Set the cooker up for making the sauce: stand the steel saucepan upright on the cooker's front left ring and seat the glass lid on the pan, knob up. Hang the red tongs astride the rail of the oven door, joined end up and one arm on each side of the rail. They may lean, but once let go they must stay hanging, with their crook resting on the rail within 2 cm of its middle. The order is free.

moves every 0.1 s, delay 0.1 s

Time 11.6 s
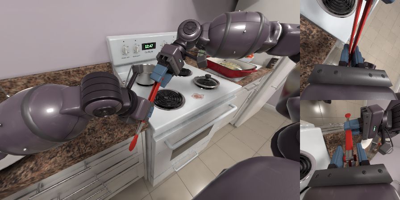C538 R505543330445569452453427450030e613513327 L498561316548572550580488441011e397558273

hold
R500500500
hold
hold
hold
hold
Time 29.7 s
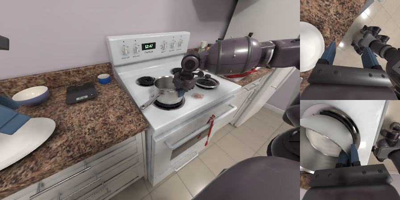C538 R538581366493599509559511420009e617517324 L430540289526593527583493444071e357533225

hold
hold
hold
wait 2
R500500500
R500494500
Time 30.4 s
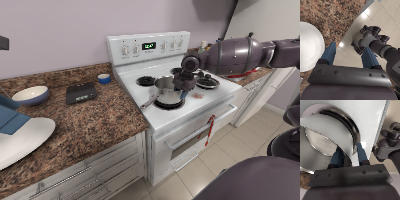C538 R538582366493599509559512420036e617517324 L430540288526593527583493444071e357533225

R501485499
R504472499500500500503
R509460501500501499500
R519462511500502498506
R530476526500504496500
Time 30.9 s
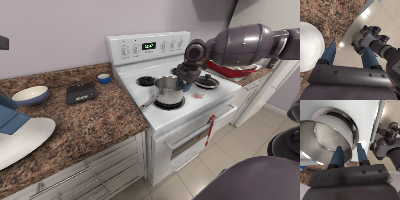C538 R541568367494599510558511419036e618511321 L430540288526593527583493444071e357533225

R539491536500505494511
R541499540501506493500
R542501540502506493506
R542501540501506493500
R542502541501506493505
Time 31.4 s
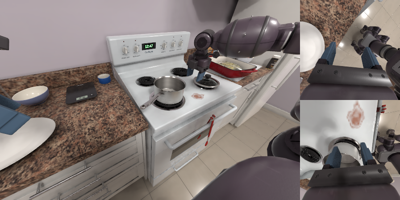C538 R559564384505599511552507415054e620509319 L430540288526593527583493444071e357533225

R541503541501506492500
R541502541502506492506
R541501541502506493500e489512514
R542503541502506493504
R542505541501505493500
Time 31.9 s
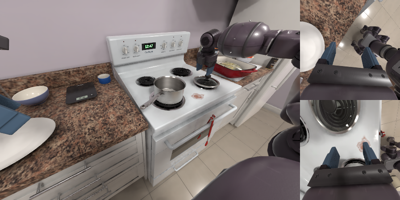C538 R584565408520597511542502409069e616516325 L430540289526593527583493444071e357533225

R540510539501504494504
R536515537501503496500
R530518530501502497500
R522517521
R513512513
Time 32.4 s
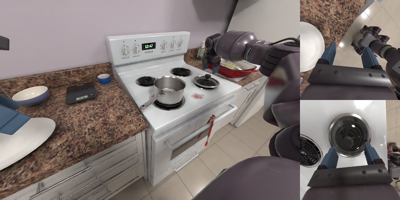C538 R603572426527596510536499407073e606526335 L430540289526593527583493444071e357533225

R505506506501500499500
hold
hold
hold
R501509501500500500496
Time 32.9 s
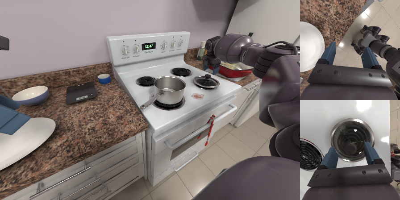C538 R605574428528595511536500407073e603529337 L430540289526593527583493444071e357533225

R501519501500500500491
R501524500
R501521501
R501512500
hold
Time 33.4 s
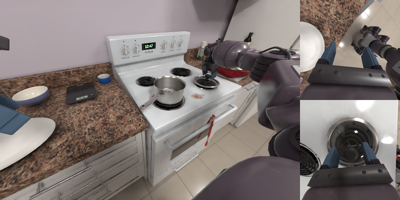C538 R605583428528595511536500407064e602532337 L430540289526593527583493444071e357533225

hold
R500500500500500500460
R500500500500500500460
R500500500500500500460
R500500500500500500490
